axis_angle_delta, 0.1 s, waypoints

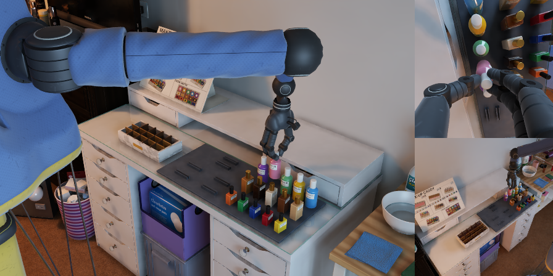R 762 -495 163, -2 2 -100, -93 38 3, 8, tips 0 -16 176, 15 15 177, -15 15 178. Base. Camera -639 -1132 1136, 71 48 -51, 55 -83 -1

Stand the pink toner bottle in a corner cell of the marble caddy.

position: 0.2 0.9 6.2; rotation: -0.26 0.43 0.87 0.9; gripper: 0.0; thumb: 0.0 1.1 -0.5; index: 0.0 -0.7 -0.3; middle: 0.0 -0.9 -0.3
base: 0.0 0.0 0.0
